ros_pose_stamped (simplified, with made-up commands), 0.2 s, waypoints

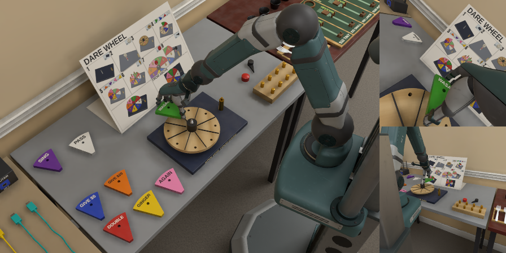R 572 36 98, -3 8 -100, 100 -8 -3, 62, tips 15 -5 125, 15 98 125, 7 45 63. Base. Camera 52 850 1224, 30 -54 -78, -88 -47 -1
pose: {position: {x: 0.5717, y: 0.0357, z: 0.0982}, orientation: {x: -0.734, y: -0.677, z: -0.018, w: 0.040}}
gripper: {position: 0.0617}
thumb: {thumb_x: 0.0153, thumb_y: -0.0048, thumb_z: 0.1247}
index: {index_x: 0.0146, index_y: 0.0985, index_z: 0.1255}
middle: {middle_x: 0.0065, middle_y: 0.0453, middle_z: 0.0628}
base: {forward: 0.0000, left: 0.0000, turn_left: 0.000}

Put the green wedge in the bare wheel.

pose: {position: {x: 0.5699, y: 0.0359, z: 0.0862}, orientation: {x: -0.734, y: -0.677, z: -0.018, w: 0.039}}
gripper: {position: 0.0465}
thumb: {thumb_x: 0.0155, thumb_y: 0.0126, thumb_z: 0.1264}
index: {index_x: 0.0150, index_y: 0.0819, index_z: 0.1277}
middle: {middle_x: 0.0065, middle_y: 0.0453, middle_z: 0.0627}
